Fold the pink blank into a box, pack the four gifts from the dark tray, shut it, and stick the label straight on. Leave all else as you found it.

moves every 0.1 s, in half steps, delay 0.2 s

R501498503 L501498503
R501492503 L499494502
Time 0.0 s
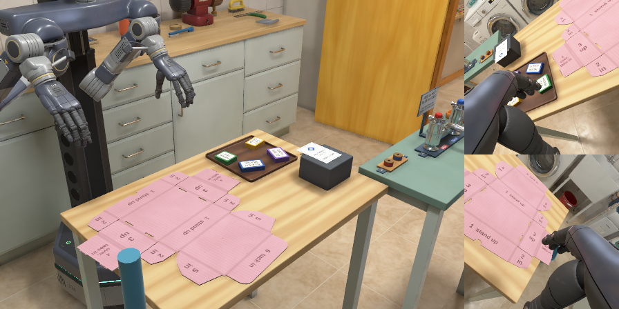C529 R398631515500600500580500440096t515488623i521606624m504606625r487607622l472604602e320631543 L452639594500600500420500559096t515512623i521394624m504394625r487393622l472396602e382641633

R499480502e500482500 L498482504e500482500
R498464504e499468502 L500466504e499466502
R500452504e500456500 L500452504e500454500
R500446504e502452496 L498446504e502452496
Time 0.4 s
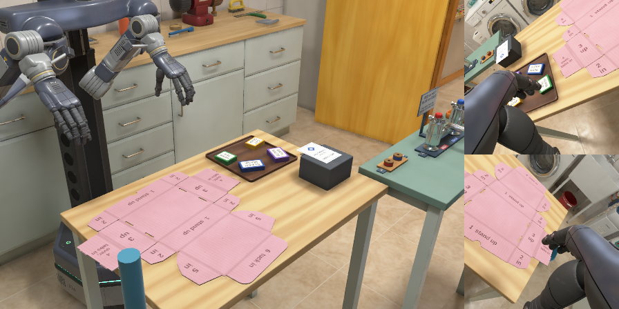C529 R398628515500600500580500440096t515488623i521606624m504606625r487607622l472604602e321629543 L452636594500600500420500559096t515512623i521394624m504394625r487393622l472396602e382640632

R501450503e501454498 L499452502e502454496
R499458502e500460500 L501458503e501458498
R499460502e500462500 L501460503e500460500
R500464504e499466502 L501462503e501464503
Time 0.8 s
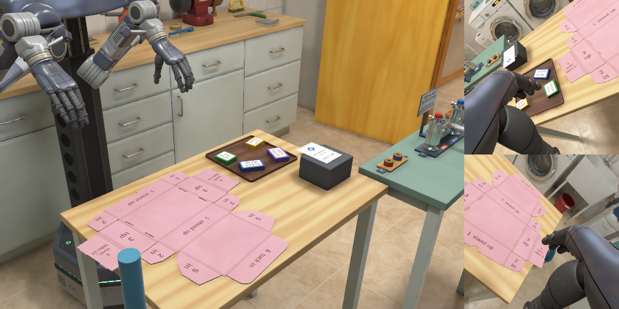C529 R398618515500600500580500440096t515488623i521606624m504606625r487607622l472604602e321619543 L452626594500600500420500559096t515512623i521394624m504394625r487393622l472396602e382629632

R500474504e497474505 L499476502e499474506
L500492504
hold
hold
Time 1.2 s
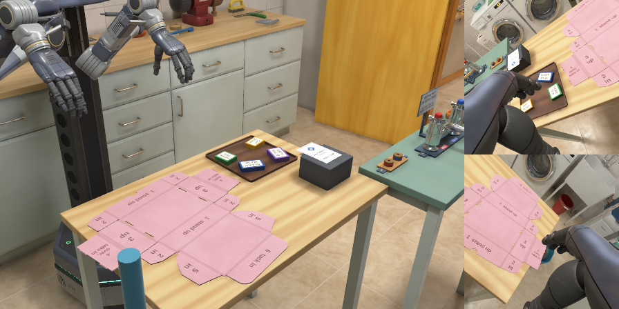C529 R398611515500600500580500440096t515488623i521606624m504606625r487607622l472604602e320611543 L452619594500600500420500559096t515512623i521394624m504394625r487393622l472396602e382622632

hold
hold
hold
L502496501498500499500
L504494497496502498500
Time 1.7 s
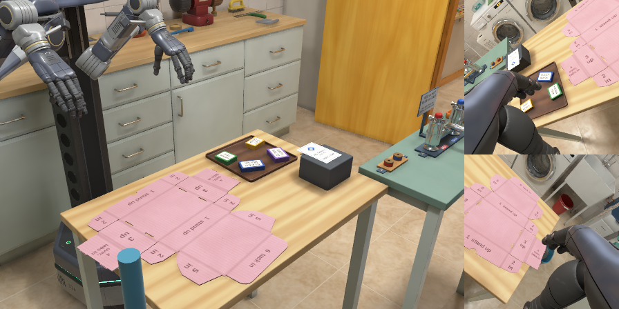C529 R398611515500600500580500440096t515488623i521606624m504606625r487607622l472604602e320611543 L452619594500600500420500559096t515512623i521394624m504394625r487393622l472396602e382622633

L508490493495504497500e513502493
L512484491493506496500e521504491
L517480486491508495500e524504490
L519476483488510493500e526502489
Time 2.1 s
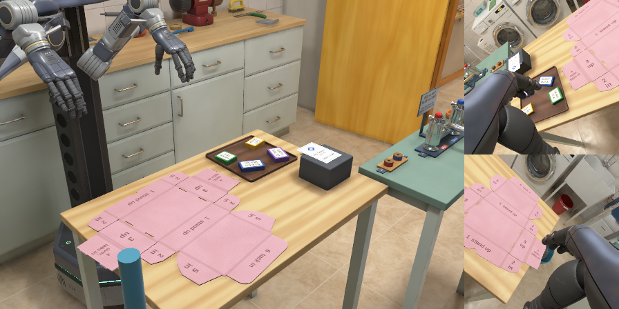C529 R398611515500600500580500440096t515488623i521606624m504606625r487607622l472604602e320611543 L453618592502600497421503561096t515512623i521394624m504394625r487393622l472396602e383622632

L522472480486510492500e534508489
L525468479484512491500e539510487
L526464478483516489500e543510487
L529460477483516486500e550510489
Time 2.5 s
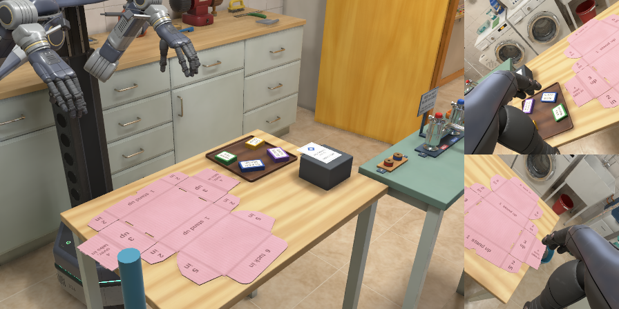C529 R398611515500600500580500440096t515488623i521606624m504606625r487607622l472604602e320611543 L458612587506599488426513566096t515512623i521394624m504394625r487393622l472396602e389623630

L529456477482518483500e558510491
L529452477482520483500e559512492
L528450479481522480500e562514495
L524450481482524479500e567514498
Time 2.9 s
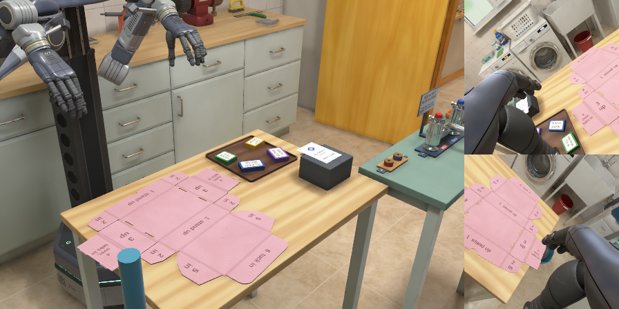C529 R398611515500600500580500440096t515488623i521606624m504606625r487607622l472604602e320611543 L465603581515596474438529573096t515512623i521394624m504394625r487393622l472396602e400625627

L522452485483526477500e572514503
L519454486487528474500e573514508
L516458488487530474500e577514513
L509462491488530475500e579516518
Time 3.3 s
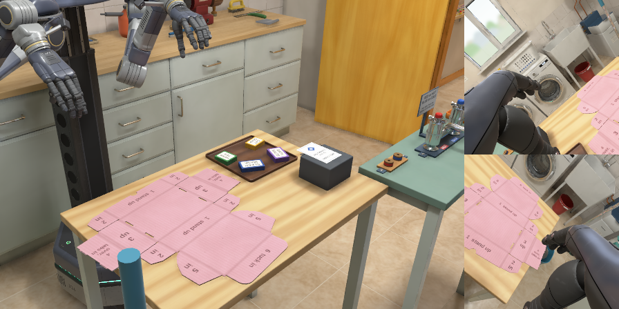C529 R398611515500600500580500440096t515488623i521606624m504606625r487607622l472604602e320611543 L470592575524588459459547578096t515512623i521394624m504394625r487393622l472396602e415627626

L505470496489532474500e580516525
L503476499491534475500e580516533
L502482505493532476500e581514540
L502490513496530477500e582514550
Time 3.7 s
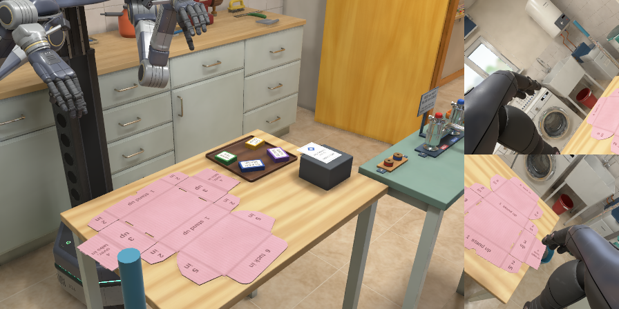C529 R398611515500600500580500440096t515488623i521606624m504606625r487607622l472604602e320611543 L473585573530579447489559580096t515512623i521394624m504394625r487393622l472396602e433630630

L506498519499526481500e581512556
L512506527501520485500e577512563
L521514532503512490500e573510570
L530520537505504496500e569508574
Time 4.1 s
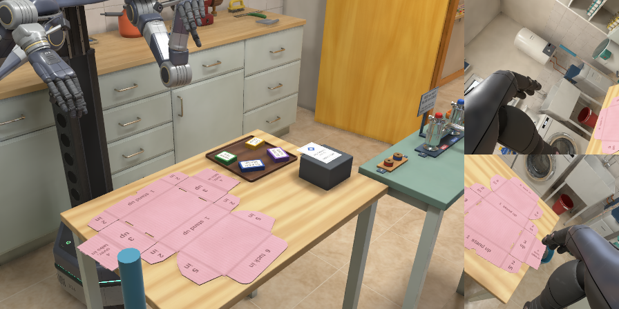C529 R398611515500600500580500440096t515488623i521606624m504606625r487607622l472604602e320611544 L474583575531573439515559579096t515512623i521394624m504394625r487393622l472396602e451633641

L536526543508498498500e561506579
L539532544509492500500e554502584
L540538547510488503500e548502588
L539544549512488507500e540502588
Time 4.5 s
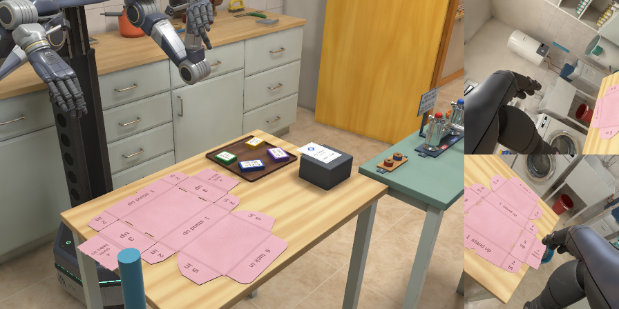C529 R398611515500600500580500440096t515488623i521606624m504606625r487607622l472604602e320611544 L481588583533575443519554582096t515512623i521394624m504394625r487393622l472396602e466635657

L538548551513488509500e531500590
L535552553512488511500e522500589
L531558556513488514500e514500590
L528560557512486516500e508500589
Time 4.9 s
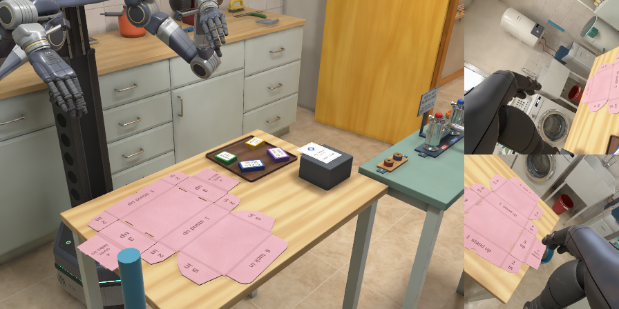C529 R398611515500600500580500440096t515488623i521606624m504606625r487607622l472604602e320611544 L490599594534582453508547588096t515512623i521394624m504394625r487393622l472396602e475635677

L524560556512486516500e501498585
L519560556511488517500e495498579
L515558556510488519500e489498574
L510556556509486521500e485498569
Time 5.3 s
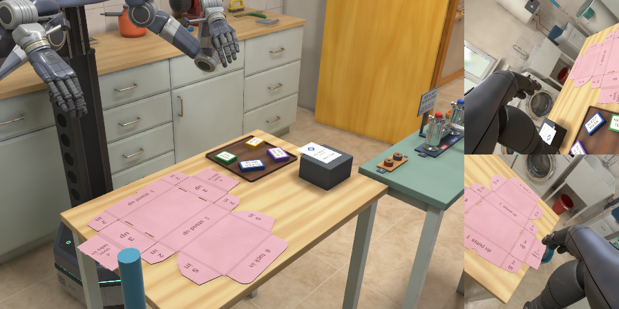C529 R398611515500600500580500440096t515488623i521606624m504606625r487607622l472604602e320611544 L495613606528589464494539592096t515512623i521394624m504394625r487393622l472396602e476635697

L507554554509486521500e482496566
L504550550507488520500e481496560
L501546548506488519500e479496555
L498544545506488519500e478498547
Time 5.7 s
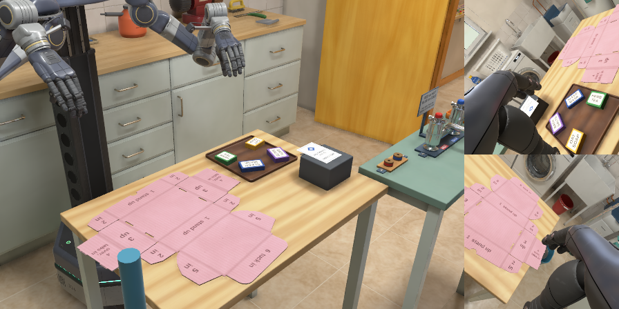C529 R398611515500600500580500440096t515488623i521606624m504606625r487607622l472604602e320611544 L497626618517595472479531593096t515512623i521394624m504394625r487393622l472396602e473635713

L496538541506488519500e480498541
L493534537505490516500e480496537
L493530533503492515500e482496533
L494524528502492513500e483498527
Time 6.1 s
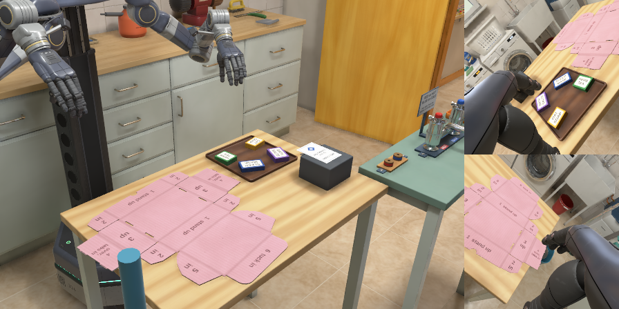C529 R398611515500600500580500440096t515488623i521606624m504606625r487607622l472604602e320611544 L496635627505597477467524591096t515512623i521394624m504394625r487393622l472396602e468635724

L494520524501492510500e486498522
L492516518500494509500e488498518
L495512513501496507500e492498511
L497506510e494498506
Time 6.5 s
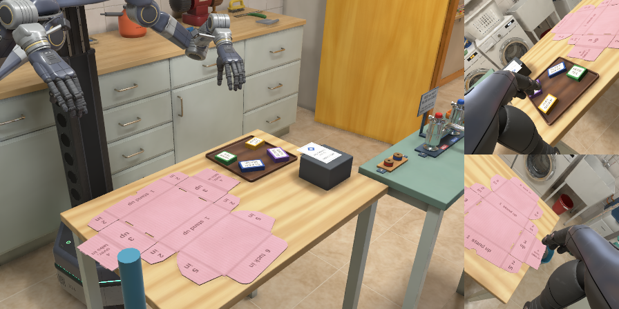C529 R398611515500600500580500440096t515488623i521606624m504606625r487607622l472604602e320611544 L495641633497598478459519589096t515512623i521394624m504394625r487393622l472396602e463635730

L499504506501500503500
hold
hold
hold
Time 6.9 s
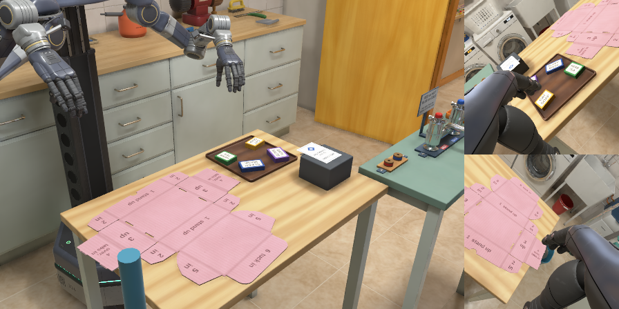C529 R398611515500600500580500440096t515488623i521606624m504606625r487607622l472604602e320611544 L494643634495597478458517589096t515512623i521394624m504394625r487393622l472396602e462635732

hold
L498498504
hold
L498498504
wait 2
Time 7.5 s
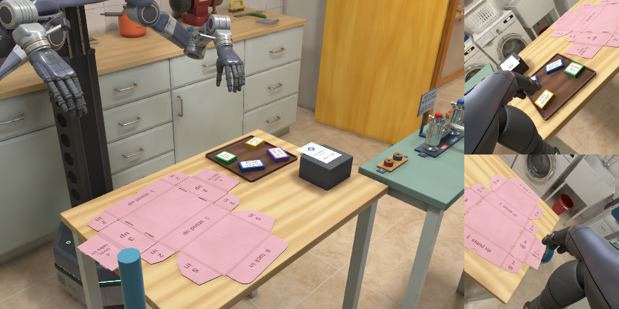C529 R398611515500600500580500440096t515488623i521606624m504606625r487607622l472604602e320611544 L494642635495598479458517589096t515512623i521394624m504394625r487393622l472396602e462635732

R523524529500488496500
R549548556503478490500
R559556567504474489500
R560554565502474488500e520554518
R557554566502474488500e519552520
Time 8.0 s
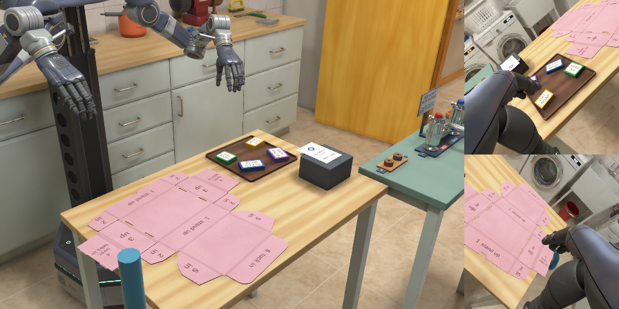C529 R403617521503600501585498447096t515488623i521606624m504606625r487607622l472604602e322617545 L494642635495598479458517589096t515512623i521394624m504394625r487393622l472396602e462635732

R556554565504474489500e522554521
R557556563504474489500e526554523
R557554563502474488500e527550526
R558554564502474488500e526548528
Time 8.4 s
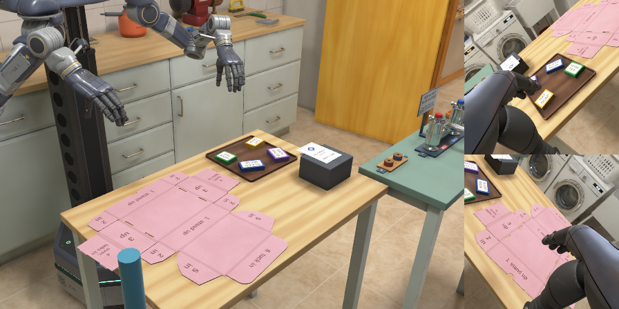C529 R417629535511599505593491465096t515488623i521606624m504606625r487607622l472604602e327629549 L494642635495598479458517589096t515512623i521394624m504394625r487393622l472396602e462635732

R553550561503476490500
R530532537501486494500
R508510511
hold
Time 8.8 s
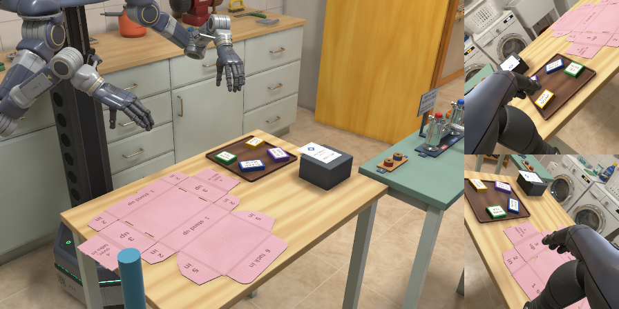C529 R430641549518598510597484484096t515488623i521606624m504606625r487607622l472604602e332640555 L494642635495598479458517589096t515512623i521394624m504394625r487393622l472396602e462635732

R497498501
E502501
E519506
E547514
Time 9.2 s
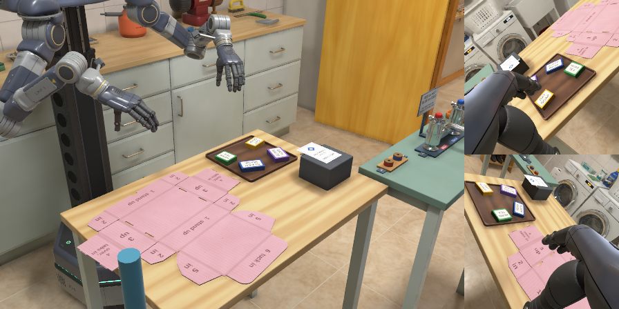C529 R432642550519598511597483485096t515488623i521606624m504606625r487607622l472604602e333641556 L494642635495598478458517589096t515512623i521394624m504394625r487393622l472396602e462635732

E574522
E586526
E576523
E549515
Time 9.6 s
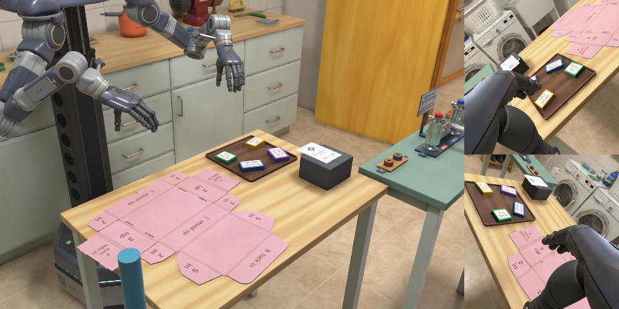C529 R432642550519598511597483485096t515488623i521606624m504606625r487607622l472604602e333641556 L494642635495598478458517589096t515512623i521394624m504394625r487393622l472396602e462635732

hold
hold
hold
hold
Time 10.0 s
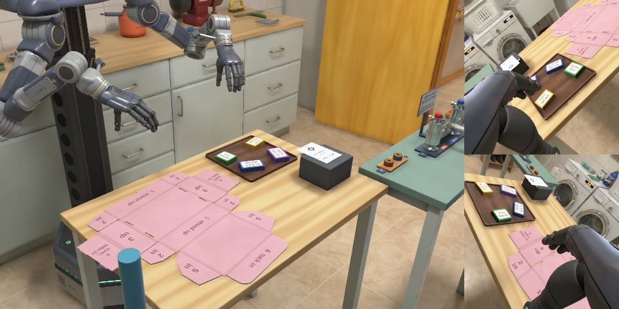C529 R432642550519598511597483485096t515488623i521606624m504606625r487607622l472604602e333641556 L494642635495598478458517589096t515512623i521394624m504394625r487393622l472396602e462635732

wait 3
Li499500500m500508500r500502501
Li497500500m500530494r500525500l501510505
Li495500500m501553474r501555484l504540505
Li495500500m502550454r502558458l507562483
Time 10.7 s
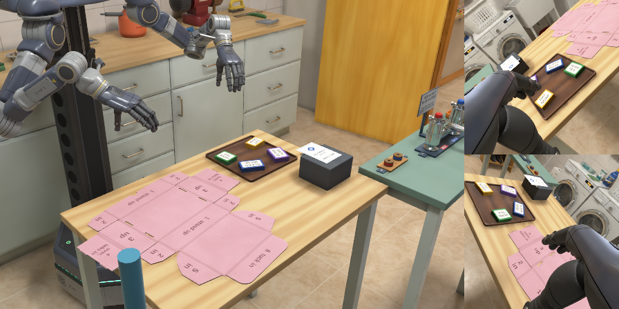C529 R432642550519598511597483485096t515488623i521606624m504606625r487607622l472604602e333641556 L494642635495598478458517589096t515512623i520394624m504400625r488395622l472396602e462635732

Lm502528458r502536446l506550456
Lm501508476r501511464l503522457
Lr501501486l500502475
Lr500500496l500500494
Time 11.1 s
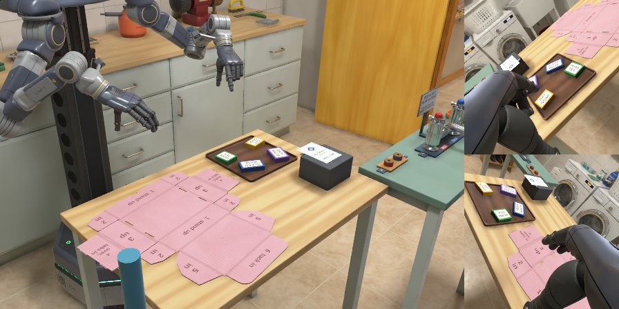C529 R432642550519598511597483485096t515488623i521606624m504606625r487607622l472604602e333641556 L494642635495598478458517589072t515512623i515395624m506456578r490460574l479462575e462635732

Lr500500498l501500498
Rt500497499i500504498m500501499 Ll501500498
Rt500490495i500512494m500508496r500504498l500502499
Rt500482489i500519487m500516490r500512493l499507495
Rt501481486i500521485m500517488r500516490l499513490
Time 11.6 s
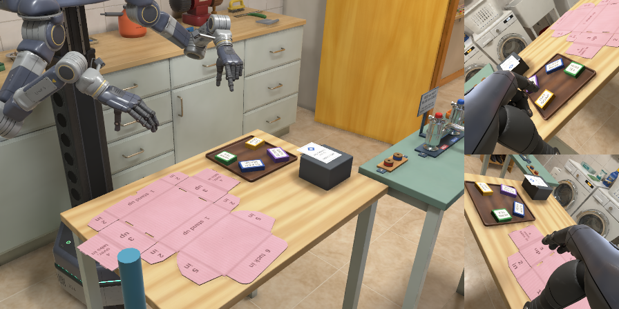C529 R432642550519598511597483485096t515487623i521606624m504606625r487607622l472604602e333641556 L494642635495598478458517589072t515512623i515395624m506456575r490460566l479462561e462635732

Rt500486489m500515488r500515489l499514488
Rt497493493i500507493m500510492l498514486
Rt498497497r500508493
Rt500499498
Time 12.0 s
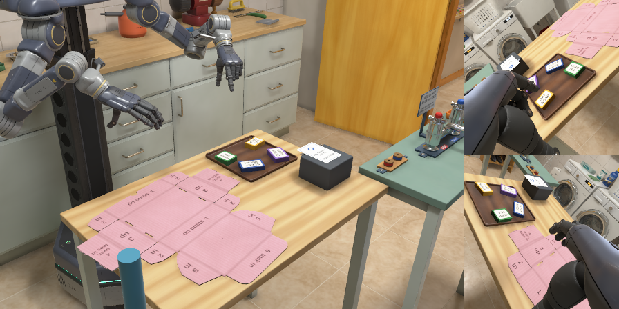C529 R432642550519598511597483485096t516466609i521627610m504625612r487623612l471616593e333641556 L494642635495598478458517589072t515512623i515395624m506456575r490460566l479462560e462635732

Rl499502497
Rt501500500 B502496500
B506487499
B512476499
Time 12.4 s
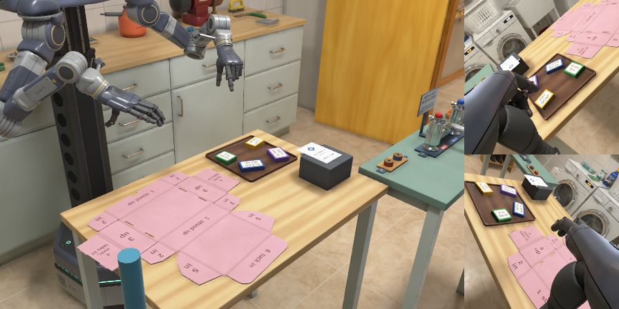C529 R432642550519598511597483485096t514464606i521630607m504631608r487630605l470624585e333641556 L494642635495598478458517589072t515512623i515395624m506456575r490460566l479462560e462635732

B518465498
B523456498
B525450498
B527446498
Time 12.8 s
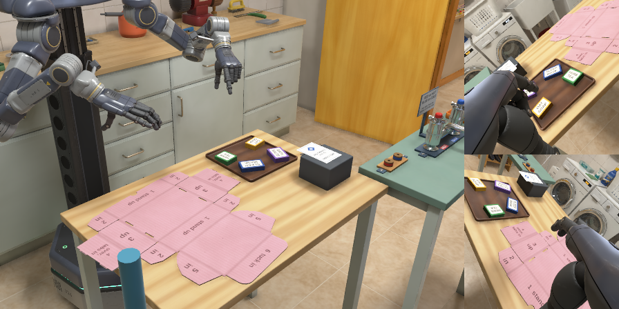C529 R430642540519598510597483485096t515464607i521630607m504631608r487631605l470623586e331641545 L492642625494597478458518589072t515512623i515395624m506456575r490460566l479462560e460635721

B528444497
B527446497
B525449497
B523455498
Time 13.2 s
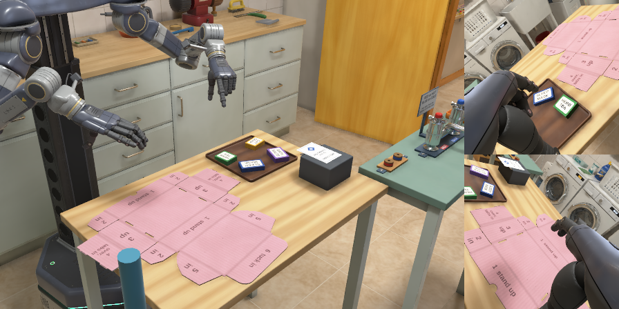C529 R424642513519598510597483484096t515464607i521630607m504631608r487631605l470623586e325641520 L488642597494597479459517589072t515512623i515395624m506456575r490460566l479462560e456635695

B519462498
B514472499
B509483499
hold
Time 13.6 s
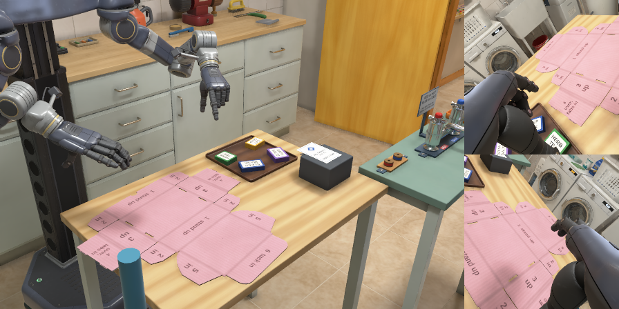C529 R419643489519598511597483483096t515464607i521630607m504631608r487631605l470623586e320641498 L483642573494598479459517590072t515512623i515395624m506456575r490460566l479462560e452635672

hold
hold
hold
hold
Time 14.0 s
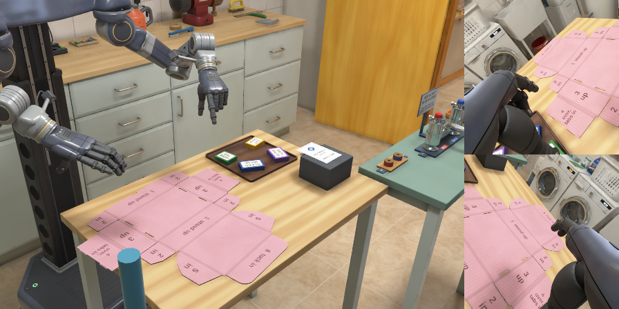C529 R418642485519598510597483483096t515464607i521630607m504631608r487631605l470623586e319641493 L482642569494598479460517590072t515512623i515395624m506456575r490460566l479462560e451635667

hold
hold
hold
hold
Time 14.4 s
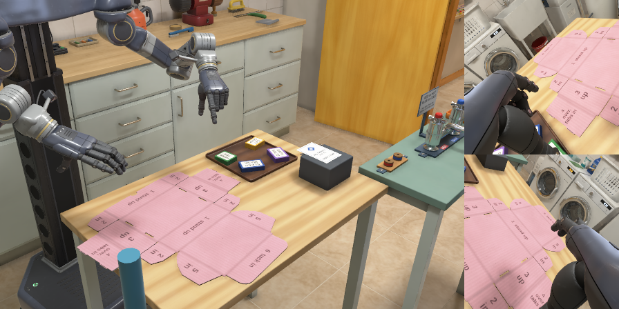C529 R418642485519598510597483483096t515464607i521630607m504631608r487631605l470623586e320641493 L482642568494598479460517590072t515512623i515395624m506456575r490460566l479462560e452635667

hold
hold
hold
hold
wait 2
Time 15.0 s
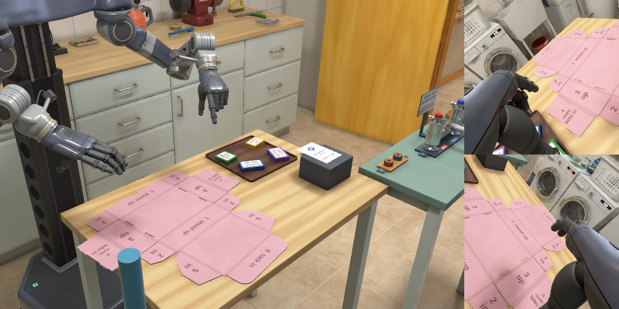C529 R418642485519598510597483483096t515464607i521630607m504631608r487631605l470623586e320641493 L482642569494598479460517590072t515512623i515395624m506456575r490460566l479462560e452635667

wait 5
R515514503496486501500 L473512478502498499500t500498500i500504501
R532528506494470502500 L446526456503496498500t500490501i500516501
R538534506492466503500 L436532446503496498500t500487501i500517497
R538534506492466503500 L436530446502496496500t500487499i500513493
R536534508491466502500 L437530448502498496500t500488492i501513483
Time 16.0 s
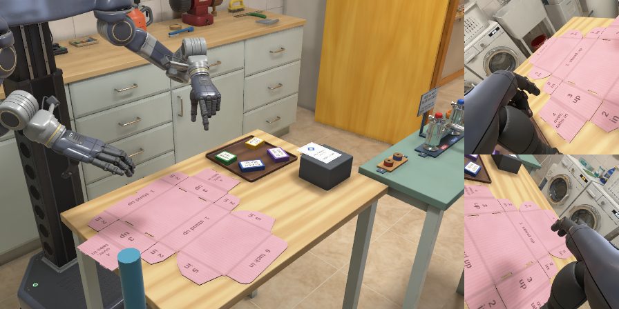C529 R423646486516598510599484498096t515464607i521630607m504631608r487631605l470623586e322640491 L475646562495598480458516589059t515506624i515406625m506456575r490460566l479462560e452637664

R536532508491466502500 L438530449503498498500t500486484i501511486e512516453
R537532509491466502500 L437530450503496498500t500490485i500503493e512516447
R537532509492466503500 L437530448502496496500t500496491i500502498e506520442
R536532508492466503500 L437530448502496496500t500496496e501522436
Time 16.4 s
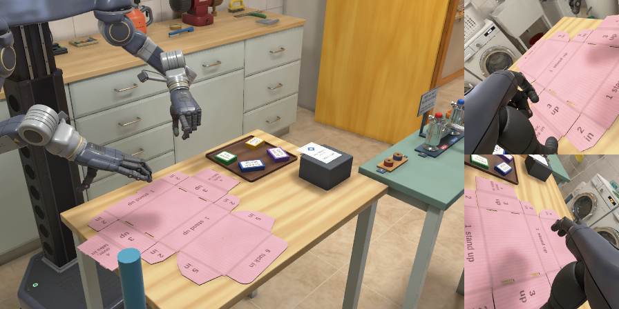C529 R431654487512599507596487525096t515464607i521630607m504631608r487631605l470623586e330638487 L462653551498598482456515589032t516487613i516424608m506456575r490460566l479462560e453642655

R536532508491466502500 L438532449503496498500t500495501i501507498m500500499r500500499l500499499e501520433
R536532508491466502500 L438532449503496498500t500498499i500501500r501500500e499518430
R536532508492468503500 L438530449502496496500t501499499r500500501e495514428
R537532509492468503500 L438530449502496496500r500500501e492512428
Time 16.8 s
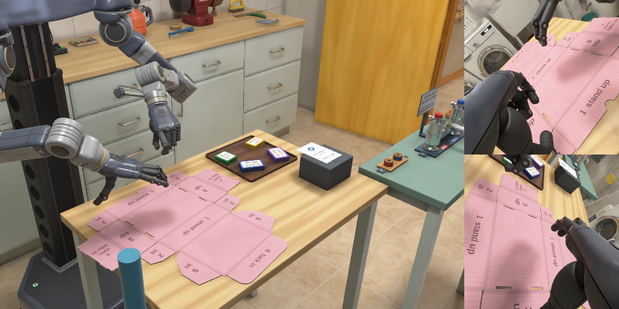C529 R439662489508600504586492550096t515464607i521630607m504631608r487631605l470623586e340635483 L448660539501599485454514588025t516482608i517427607m506456574r490460565l479461559e454646641

R537532509491466502500 L438530449503496498500m500500501e491510426
R536536508491466502500 L438530449503496498500e487506424
R533540507493470500500 L438530449502496496500e485502425
R522546506496480501500 L438530449502498496500e481498426
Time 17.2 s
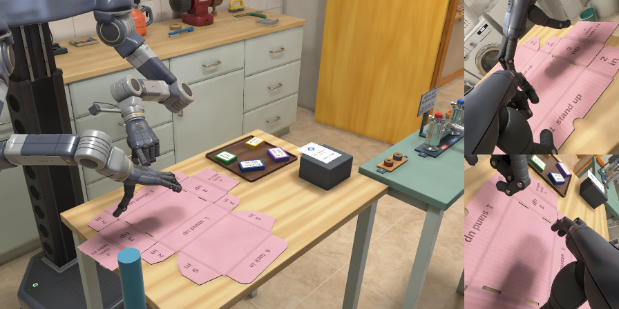C529 R448669490505600499570497571096t515464607i521630607m504631608r487631605l470623586e353631482 L435667527503599487452513587025t517481606i516425608m506456574r490460566l479461559e453649625

R508548504497490500500 L441528452502498496500e480496432
R500542503 L462516471
R498536501
R500532503
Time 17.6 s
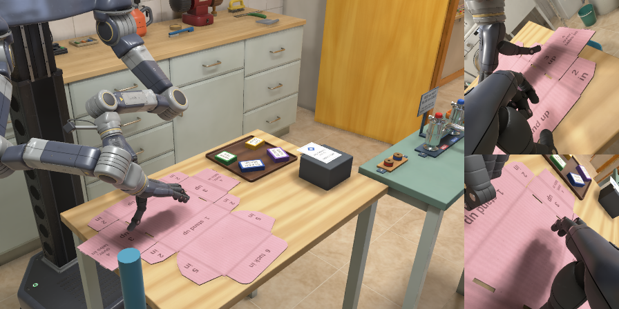C529 R452680491504600497560500580096t515464607i521630607m504631608r487631605l470623586e362630484 L422674516507599490450512586025t517481606i516425608m506456575r490460566l479461559e449649608

R500528503
R500518503
Rm500499501
hold
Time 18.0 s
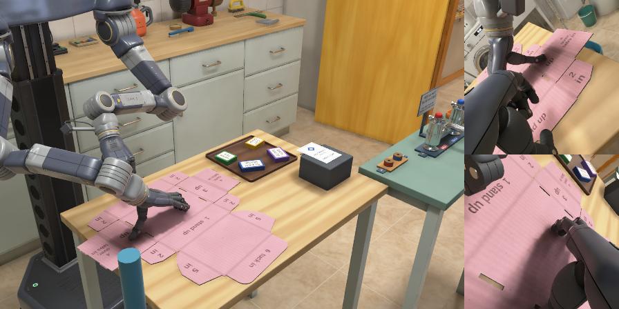C529 R452686490505600497561499580096t515464606i521630607m504632607r487631605l470623586e362633486 L422674516507599489450513586025t517481606i516425608m506456575r490460566l479461559e448649607

hold
Rm500498502
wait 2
Rm500497502 L501500502
Rt501500500
hold
Rm500497503
Rt500501501
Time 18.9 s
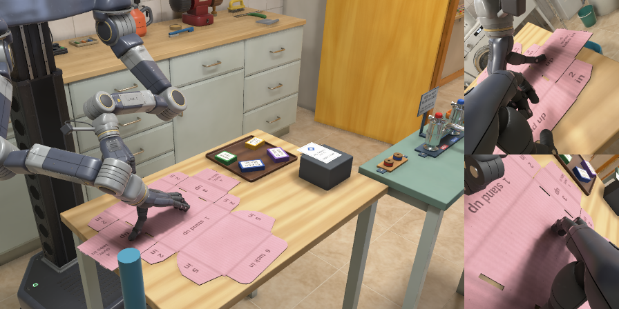C529 R452686491505600497560499580096t515463605i521630607m504631607r487631605l470623586e362633486 L422674516506599489450513586025t517481606i516425608m506456575r490460566l479461559e448649607

R492510499
R485514494
R475516487m500496503
R464516480m501495503
R458514475m501493504e474502492
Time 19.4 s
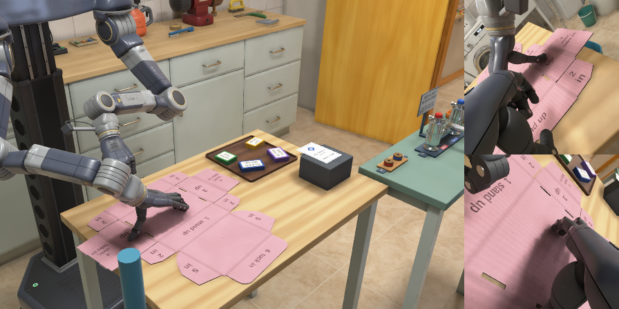C529 R451686490506600497560499580096t514463606i521630607m503633607r487631605l470623586e361633486 L422674516506599489450513586025t517481606i516425608m506456575r490460566l479461559e448649607

R456514473t503501501m502492504
R459514473m502491504
R460514475
R458514475t503501502m502491505
